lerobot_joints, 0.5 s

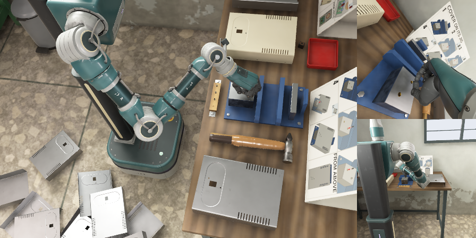R joints 30 19 -45 107 -6 -91 38, 559 -72 75, 12 -27 -96, 99 0 12, 0, tips 18 37 106, 19 53 108, 7 45 64, -10 43 56, -22 42 52. Torso joints 771. Base. Camera 580 -734 1244, -19 41 -89, 97 20 -12
{"j1.pos": 30.1, "j2.pos": 19.5, "j3.pos": -44.9, "j4.pos": 106.6, "j5.pos": -5.6, "j6.pos": -91.4, "j7.pos": 38.4, "grip.pos": 0, "thumb_x.pos": 18.1, "thumb_y.pos": 37.3, "thumb_z.pos": 106.0, "index_x.pos": 18.9, "index_y.pos": 52.6, "index_z.pos": 108.4, "middle_x.pos": 6.8, "middle_y.pos": 45.1, "middle_z.pos": 63.5, "ring_x.pos": -10.2, "ring_y.pos": 42.7, "ring_z.pos": 56.5, "little_x.pos": -22.0, "little_y.pos": 41.9, "little_z.pos": 51.5, "t1.pos": 771.4, "forward.pos": 0.0, "left.pos": 0.0, "turn_left.pos": 0.0}

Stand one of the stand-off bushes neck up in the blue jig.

{"j1.pos": 29.9, "j2.pos": 19.4, "j3.pos": -45.0, "j4.pos": 106.1, "j5.pos": -5.8, "j6.pos": -90.9, "j7.pos": 38.6, "grip.pos": 0, "thumb_x.pos": 18.4, "thumb_y.pos": 43.3, "thumb_z.pos": 103.1, "index_x.pos": 19.9, "index_y.pos": 45.6, "index_z.pos": 104.4, "middle_x.pos": 6.8, "middle_y.pos": 45.2, "middle_z.pos": 62.7, "ring_x.pos": -10.2, "ring_y.pos": 42.8, "ring_z.pos": 56.0, "little_x.pos": -21.5, "little_y.pos": 42.0, "little_z.pos": 51.7, "t1.pos": 771.4, "forward.pos": 0.2, "left.pos": 0.2, "turn_left.pos": 0.0}
